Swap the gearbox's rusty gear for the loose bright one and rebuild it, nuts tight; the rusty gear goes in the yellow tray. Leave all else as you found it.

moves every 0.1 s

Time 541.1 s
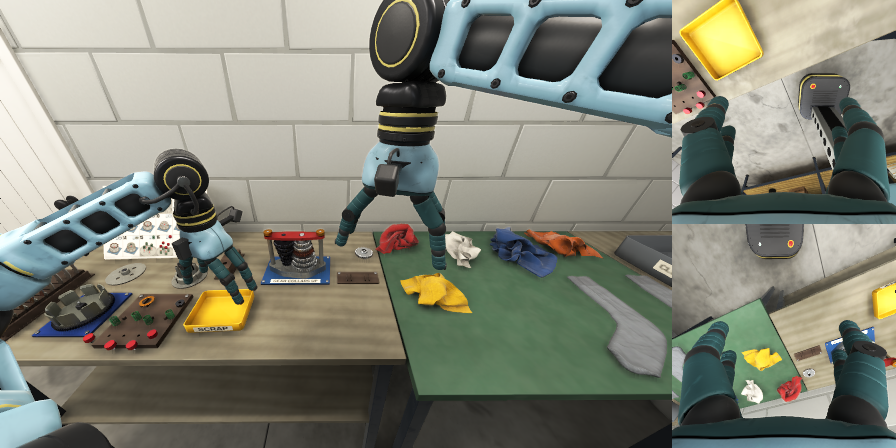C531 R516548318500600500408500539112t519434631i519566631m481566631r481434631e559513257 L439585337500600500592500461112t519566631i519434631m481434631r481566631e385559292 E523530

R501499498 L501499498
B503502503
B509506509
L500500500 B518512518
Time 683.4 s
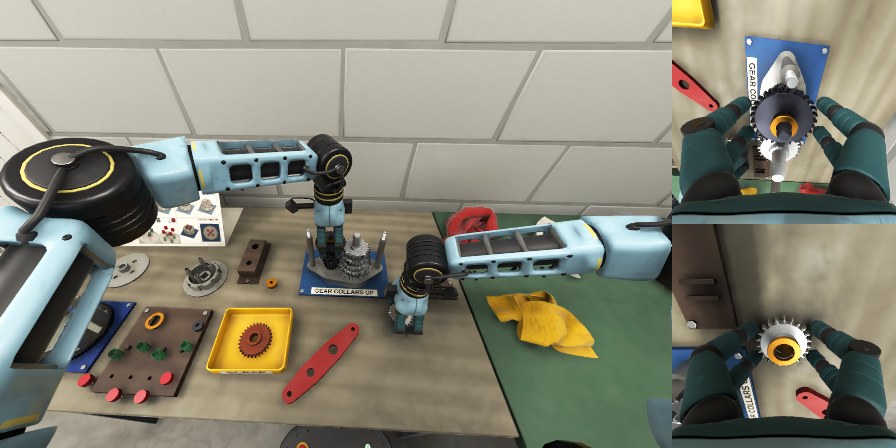C546 R536639309500600500495500400050t519467631i519534631m481534631r481467631e602552287 L494609344500600500496500600070t519543631i519457631m481456631r481544631e431542301 E498545

Rt500499500i500495500m500495500r500505500 L499472497500499500500t499504500i500497500m500498500r500502500
Ri500499500m500495500r500505500 L499460495t499501500
Rt500503500i500497500m500497500r500503500 L499460483500495500500m500501500
Rt500508499i500490498m500491498r500510498 L498470464500490500500e485477490
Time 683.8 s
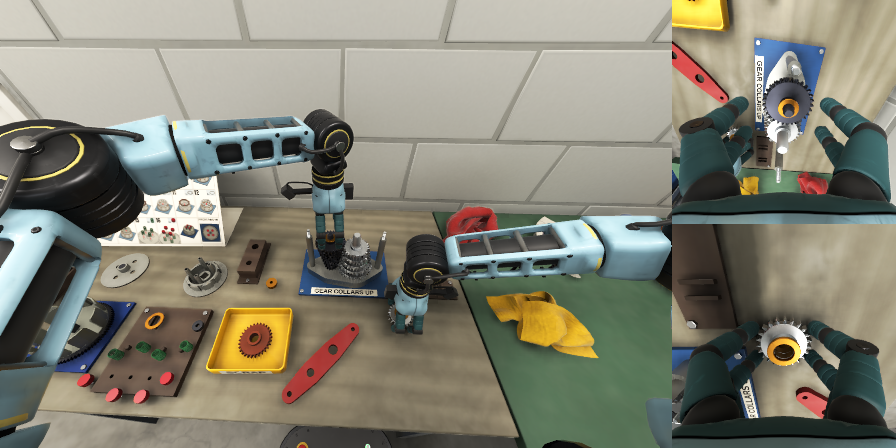C546 R536639309500600500495500400048t519468631i519532631m481531631r481468631e602552287 L494597341500600501493499600074t518545631i519455631m481455631r481545631e430537299 E498545

Rt500512498i500483496m500484496r500517496 L497488448500484500500e478479488
R499499499t500511498i500483496m500482496r500518496 L496504439500482500500e475483488
R499495499 L496518438499480500500e480490491
R499488500 L496529441499480500500
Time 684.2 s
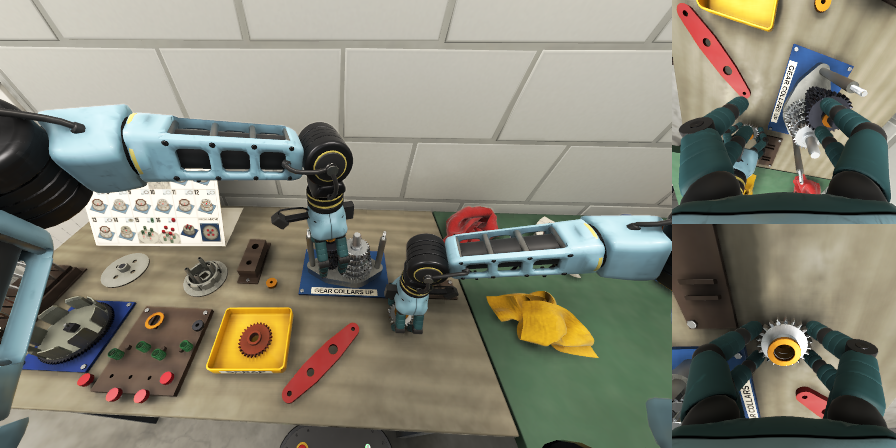C546 R536638310500600500495500400044t519470631i519530631m481530631r481469631e602552287 L493598322500600501473499596074t518545631i519455631m481455631r481545631e423530295 E498545

R499480500r500517496 L496537444499480500500
R499474500 L496541445499480499500
R497467500500498500500e503485495 L497542446499480499500
R494462502500495500500e500483497 L497542446499481499500
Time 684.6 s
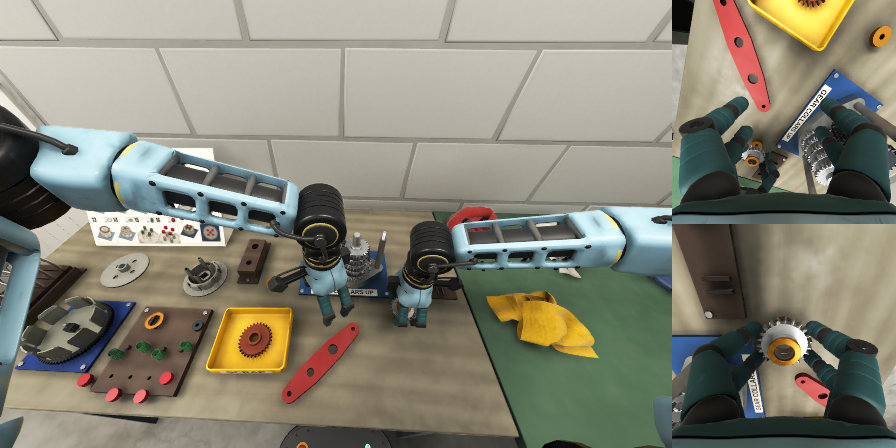C546 R536630310500600500496500400044t519470631i519530631m481530631r481469631e603549285 L492612305500600501451499587074t518545631i519455631m481455631r481545631e420530295 E498545

R489456505500491500500e495479500 L497542448499481500500
R484451509500487500500 L497542450499482500500
R479447512500484500500 L497539459499485500500
R476445514500481500500 L497533473499490499500
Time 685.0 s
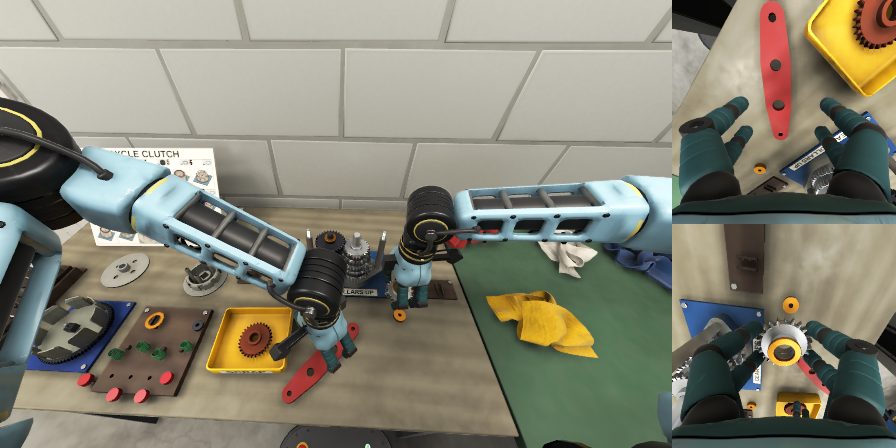C546 R531614313500600500511500401044t519470631i519530631m481530631r481469631e601542286 L491626290499600501435499576074t518545631i519455631m481455631r481545631e425531296 E498545

R471447517500480500500 L498523486
R466451520500479500500 L499513494
R461458523500479500500 L499506498
R458465525500479500500
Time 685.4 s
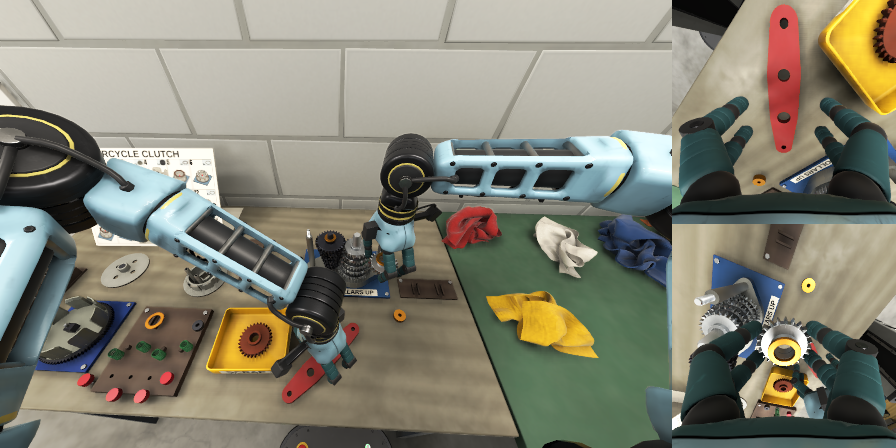C546 R520598321500600500534500406044t519470631i519530631m481530631r481469631e592536291 L491631288500600500433500574074t518545631i519455631m481455631r481545631e428534298 E498545

R460474523500482500500
R467482518501486501500
R478489512501491501500
hold
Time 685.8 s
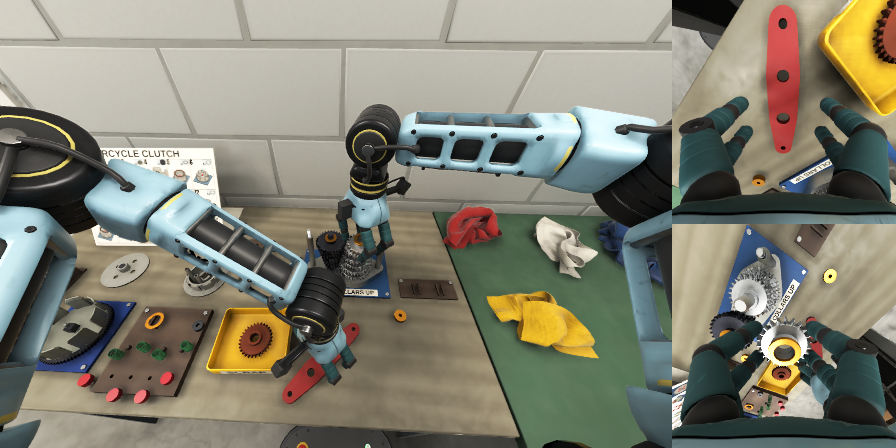C546 R510592327500600500549500413044t519470631i519530631m481530631r481469631e581534296 L491631287500600500433500575074t518545631i519455631m481455631r481545631e428534298 E498545

hold
hold
R500499499
hold
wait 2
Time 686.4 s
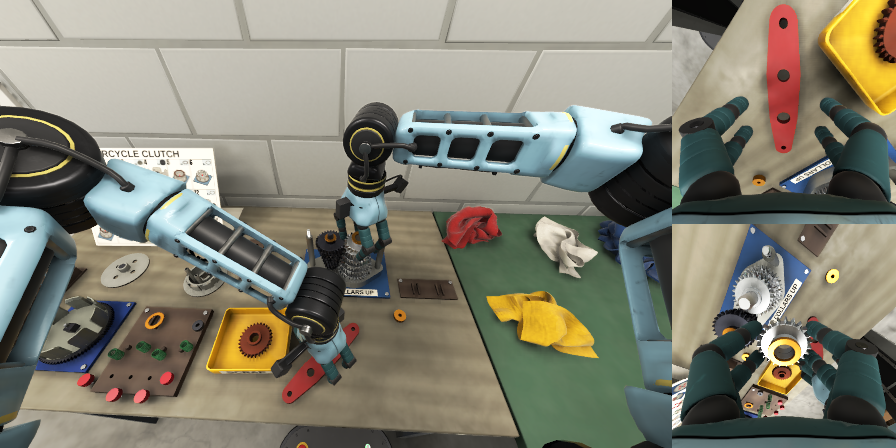C546 R509592328500600500549500413044t519470631i519530631m481530631r481469631e580534297 L491631288500600500433500575074t518545631i519455631m481455631r481545631e428534298 E498545

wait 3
R500501507500505500500 L500507498t500495500i500504500m500505500r500496500
R501503515500511500500 L499514497t500498500i500502500m500502500r500498500
R501506523500517500500 L499521497t500494500i500508500m500508500r500492500
R502507528500520500500e488502505 L499523498500499500500t500495500i500505500m500505500r500495500
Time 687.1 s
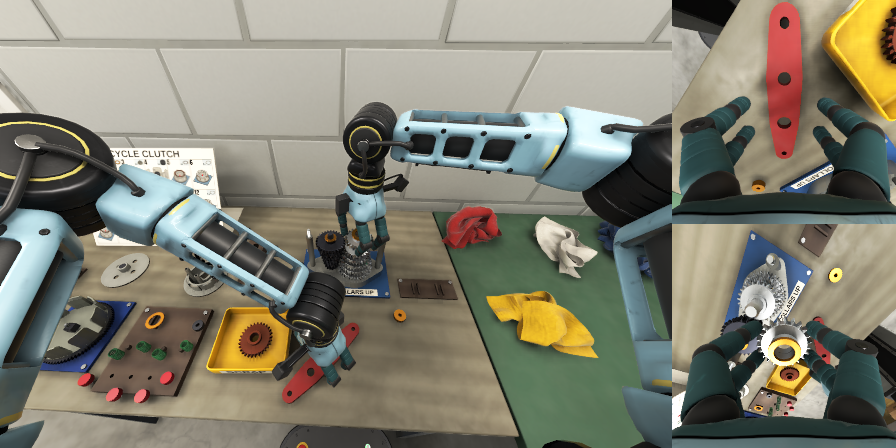C546 R510593332500600500540500408044t519470631i519530631m481530631r481469631e578535298 L491634287500600500433500575068t518542631i519458631m481458631r481542631e429536299 E498545

R501509529500521500500 L500523498t500495500i500505500m500505500r500495500
R502510528501520500500 L500519498t500495500i500505500m500505500r500495500
R501512521501515500500 L499513498i500506500m500506500r500494500
R501514513501510500500 Li500503500m500503500r500497500
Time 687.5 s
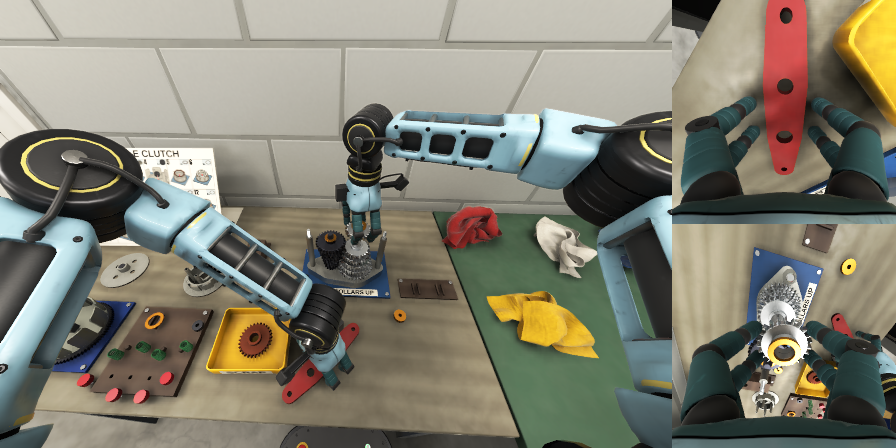C546 R511597341500600500519500402044t519470631i519530631m481530631r481469631e575536299 L491641287500600500433500574055t518535631i519464631m481465631r481536631e431540300 E498545

R500512505 Lt500495500i500507499m500507499r500493499
R500508501 Lt500499500i500501500m500501500r500499500
R499505499i501484496m501484496r501517496 Lt500501500
R500504499 Li500499500m500498500
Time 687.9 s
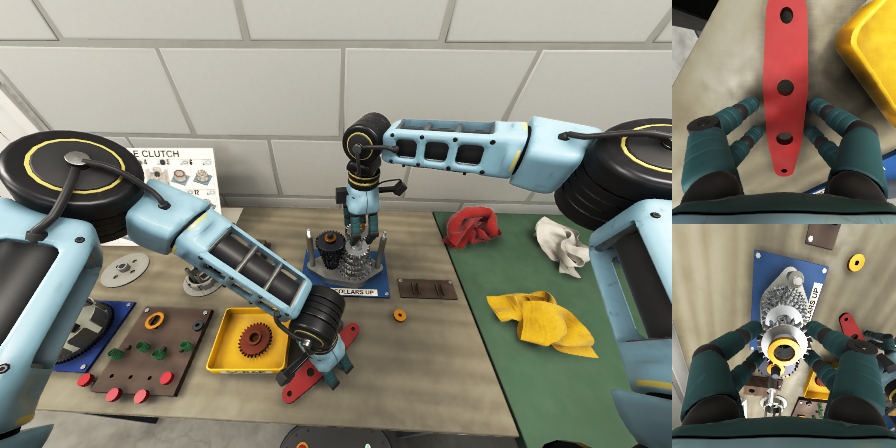C546 R511600343500600500515500401044t519470631i519530631m481530631r481469631e574538300 L491641287500600500433500574051t518533631i519467631m481468631r481533631e431540300 E498545

R500504499 Lm500497500
R500504499 Li500498500
R499503499 Lm500497500r500502500
hold
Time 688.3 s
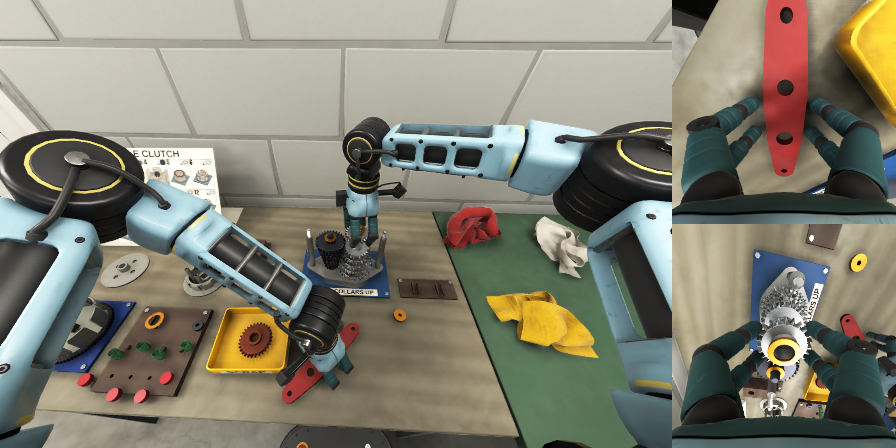C546 R511602343500600500515500401044t519470631i519530631m481530631r481469631e574538300 L491641287500600500433500574052t518534631i519466631m481466631r481533631e431540300 E498545

hold
Ri501485497m501484496r501517496 Lm500499501
R500499498 Lt501501501i500498501r500503501
hold
Li500498501
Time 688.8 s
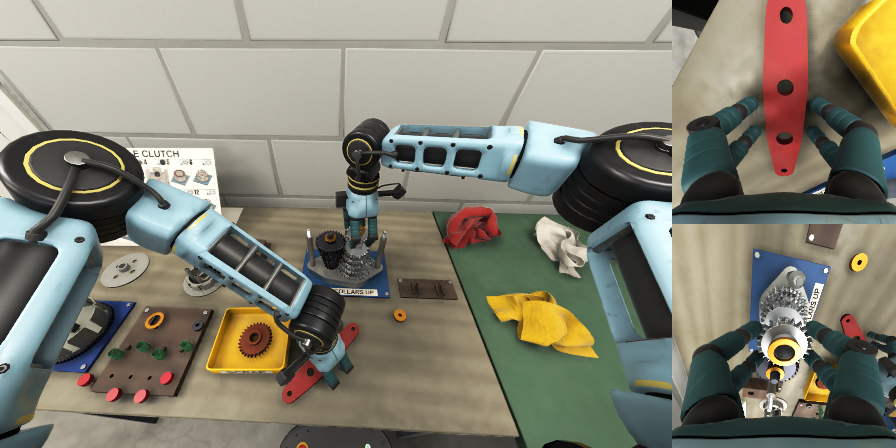C546 R511602343500600500515500401044t519470631i519530631m481530631r481469631e574538300 L491641287500600500433500574053t519535631i519465631m481465631r481535631e431540300 E498545

R500502499500503500500
R500508499500507500500t499510498i501485496m501484496r501517496 Lt500501500r500501500
R500513499500510499500i501485496m501484496r501517496 Li500498500
R500513499500511499500i501485496m501484496r501517496
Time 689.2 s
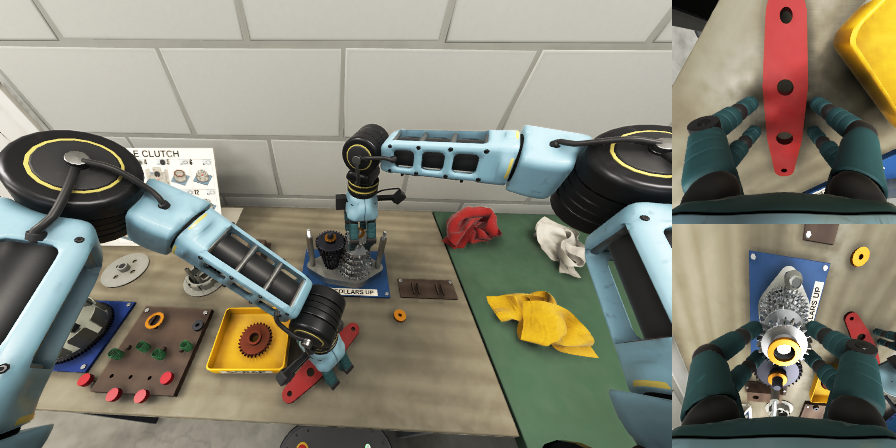C546 R511605343500600500507500400044t519470631i519530631m481530631r481469631e574539301 L491641287500600500433500574053t519535631i519465631m481465631r481536631e431540300 E498545

R500510499500510500500i501485497m501484496r501517496 Lr500500499
R500507499500510500500i501485497m501484496r501516496
R500505499500509500500i501485497m501484496r501516496 Li500499500r500499500
R499504499500509500500i501485496m501484496r501517496 Lm500500499
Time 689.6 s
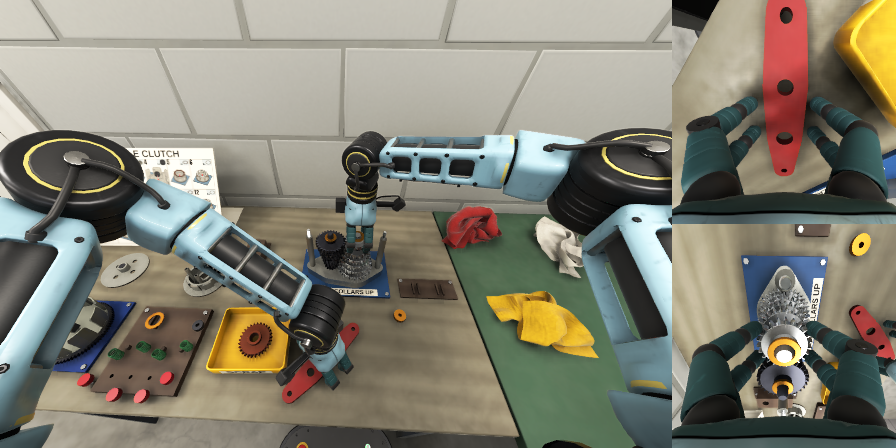C546 R511608343500600500496500400044t519470631i519530631m481530631r481470631e574540301 L491641287500600500433500574054t519535631i519465631m481465631r481535631e431540300 E498545

R499505499500509500500i501485496m501484496r501517496
R500506499500510500500i501484496m501484496r501516496
R500505499500508500500i501485496m501484496r501516496 Lt499501500
Ri501485496m501484496r501516496
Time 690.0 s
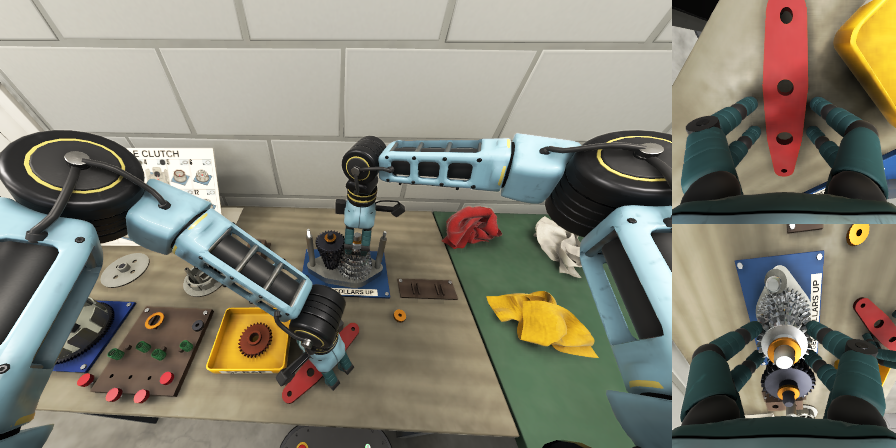C546 R511610343500600500485500401044t519470631i519530631m481530631r481470631e573541301 L491641287500600500433500574054t519535631i519465631m481465631r481535631e431540300 E498545

Ri501485497m501484497r501516497 L500501499
Ri501485497m501484496r501516496 Li500500499m500500501
Ri501485497m501484496r501516496
Ri501485497m501484496r501517496
R499500499t500507499i501489498m501488498r501513498 Lt500495500i500505501m500505500r500495500
R499499499t500502499i500496499m500496499r500504499 Li500505501
R500498499t500499500i500501500m500501500r500499500
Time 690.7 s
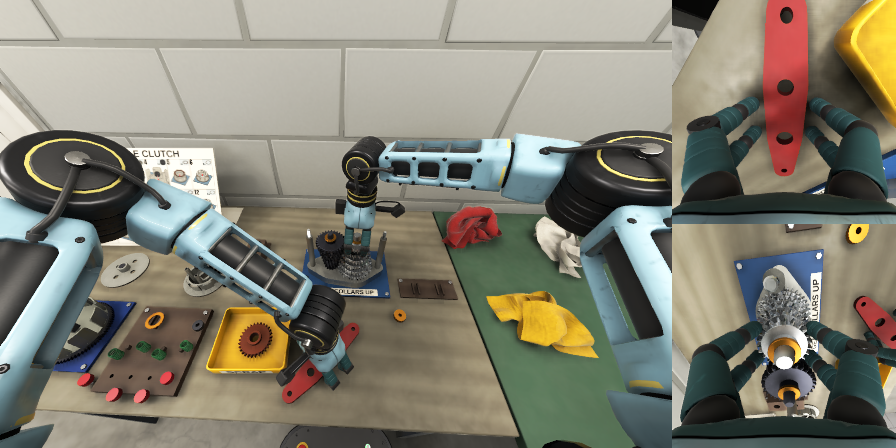C546 R511610343500600500485500401045t519470630i519530631m481531631r481469631e573541301 L491641287500600500433500574050t518533631i519468631m481467631r481533631e431540300 E498545

Rt500497500i500503500m500503500r500497500 Lt500495500i500505500m500505500r500495500
R500496499t500495500i500505500m500505500r500495500 Lt500495500i500505500m500505500r500495500
R500489499t500495500i500506500m500505500r500495500 Lt500495500i500505500m500505500r500495500
R500480499m500505500 Lt500495500i500505500m500505500r500495500
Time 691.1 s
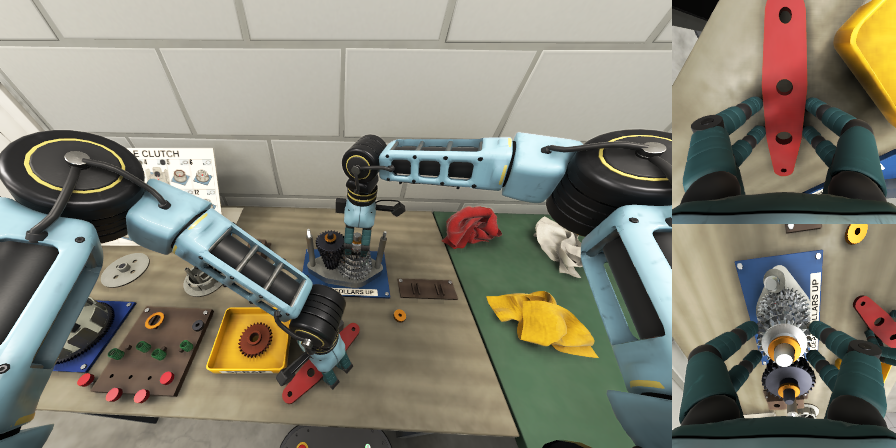C546 R511609343500600500485500401054t519465630i519535631m481535631r481465631e574540301 L491641287500600500433500574043t518529631i519470631m481471631r481529631e431540300 E498545

R500471499i500502500m500502500r500498500 Lt500499500i500505500m500502500r500498500
R501466497500499500500 Lt500499500i500501500
R505467491500495500500 Lt500492498i500510497m500511497r500489497
R512472483500489500500 Lt500486496i500520494m500520494r500479494
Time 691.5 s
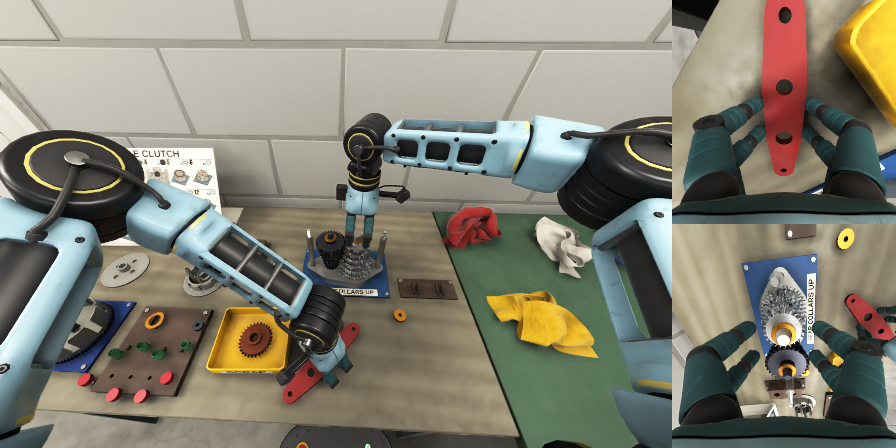C546 R511599342500600500486500401057t519463630i519537631m481537631r481463631e575536300 L491641287500600500433500574040t518528631i519472631m481472631r481528631e432540300 E498545

R518481475500483500500 Lt500482494i500526491m500526491r500473491
R523490470500480499500e529493486 L500501499
R525496468500478499500 Lr500475492
R525500467500477499500
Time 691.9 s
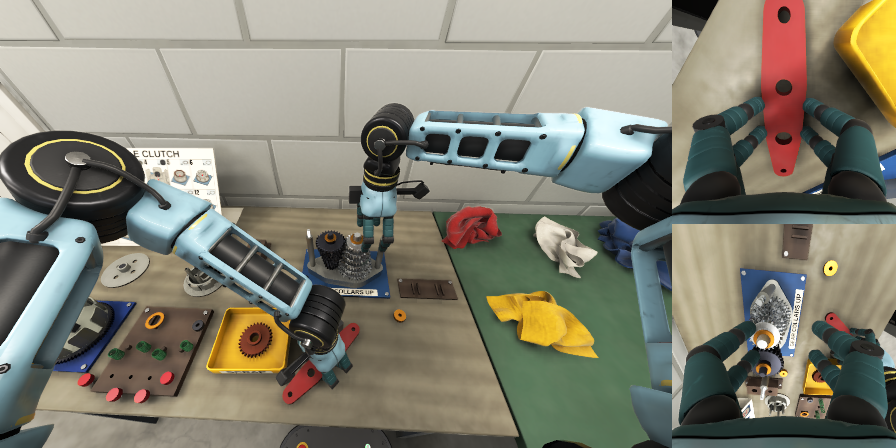C546 R518594334500600501507501400057t519463630i519537631m481537631r481463631e584534295 L491641287500600500433500574037t518526630i519473631m481473631r481527631e431540300 E498545

R524503467499477500500
R523506468499477500500
R522511470499477500500
R521516473499477499500 L500500499
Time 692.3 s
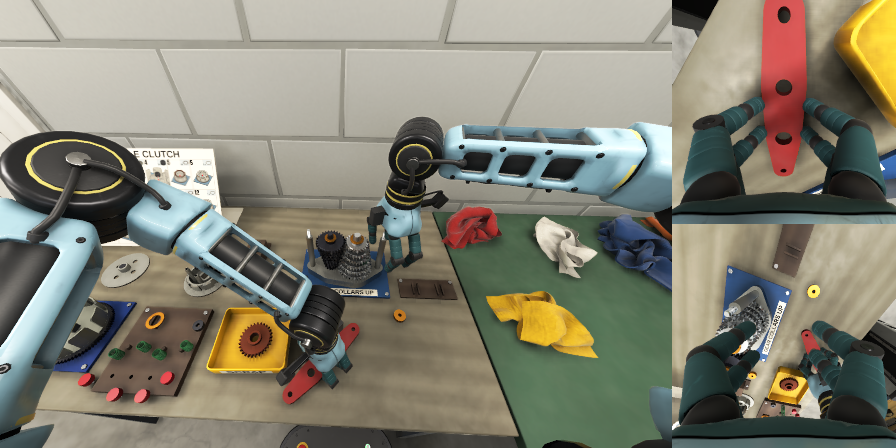C546 R526596323499600501533501406057t519463630i519537631m481537631r481463631e594536289 L491642287500600500433500574037t518526630i519473631m481473631r481527631e431540300 E498545

R519521474499477499500 L500493499
R518525476499477499500 L500485499
R517528477500477500500 L500476500
R516530477500477500500 L500470500500501500500
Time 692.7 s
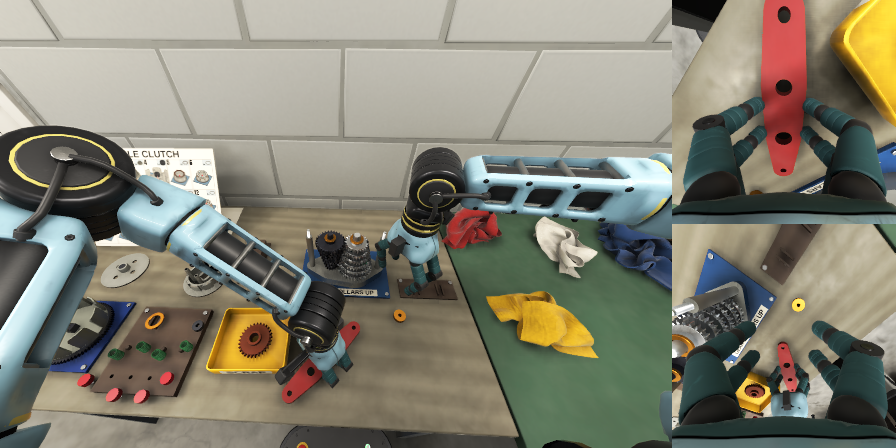C546 R532604315500600500557500418057t519463630i519537631m481537631r481463631e601540285 L491638287500600500433500574037t518526630i519473631m481473631r481527631e430538299 E498545

R515531477500477500500 L501465504500503500500
R515530478500477500500e514513488 L502461510500506500500
R515531478500477499500 L505458521500511500500
R515530478500477499500 L507457530500516501500
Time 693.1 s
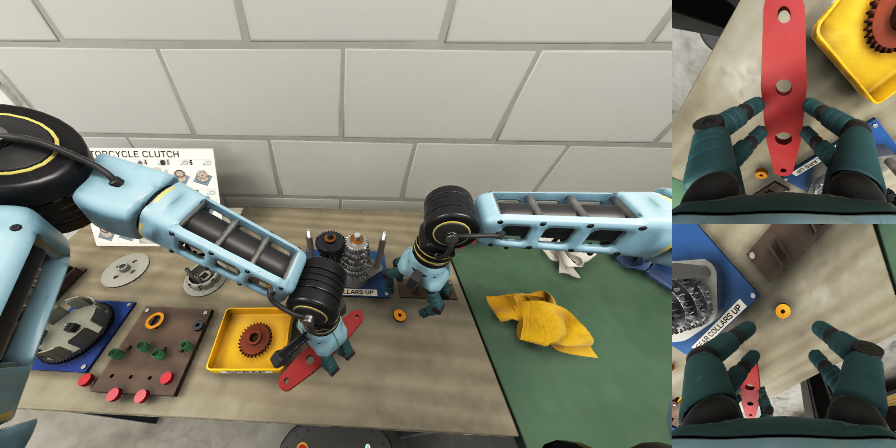C546 R537614308500600501577501436057t519463630i519537631m481537631r481463631e607545280 L491626290500600500437500578037t518526630i519473631m481473631r481527631e425533297 E498545

R514527480500480500500 L510458538500520501500
R512522483499483500500 L511460542500523500500
R507513489 L512461544500524500500
R503506494500495500500 L511461545500524500500
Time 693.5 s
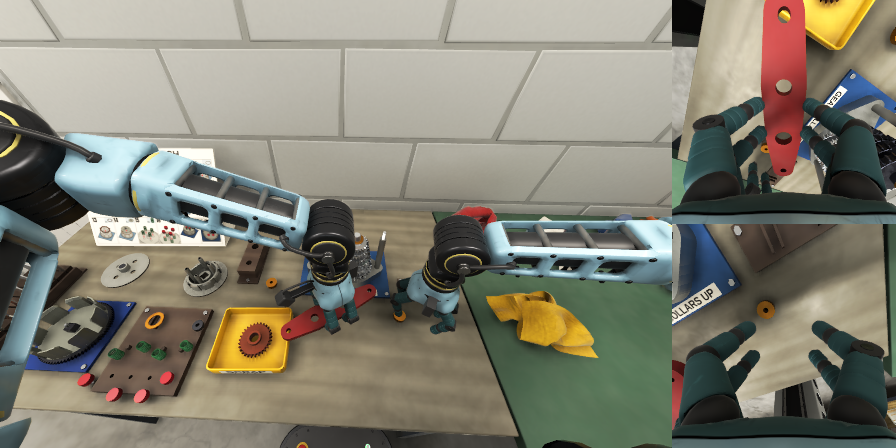C546 R541622303500600500588500453057t519463630i519537631m481537631r481463631e611549277 L495612304500600500458500591037t518526630i519473631m481473631r481527631e423531296 E498545

L511461545501524500500
L511462545501524499500
L512463546501524500500
L512466545501523500500
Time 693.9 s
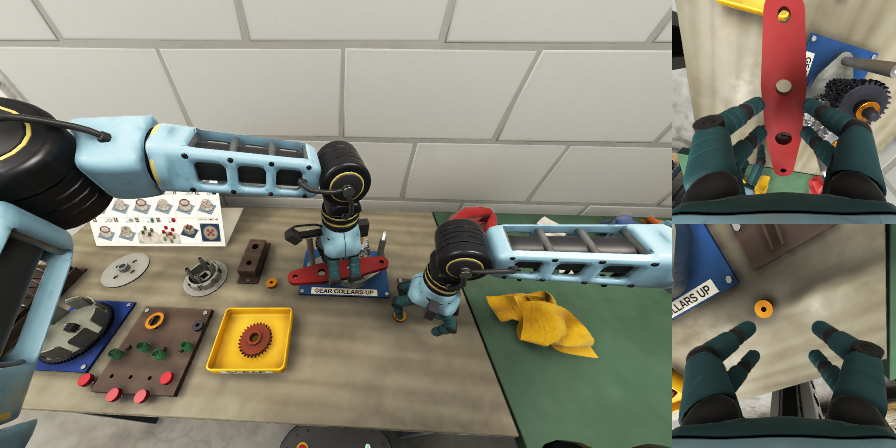C546 R542623302500600500589500454057t519463630i519537631m481537631r481463631e611550276 L500599320500600499485500599037t518526630i519473631m481473631r481526631e427532297 E498545

L510473539501520500500
L508480530501515500500
L504489518501509500500
hold
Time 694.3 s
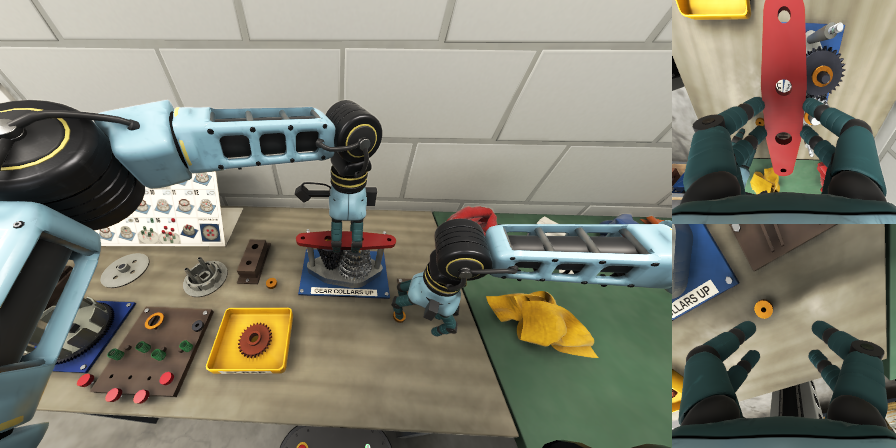C546 R541623302500600500589500454057t519463630i519537631m481537631r481463631e611550276 L503592331499600499504501600037t518526630i519473631m481473631r481526631e434533298 E498545

Lt501485496
hold
hold
hold
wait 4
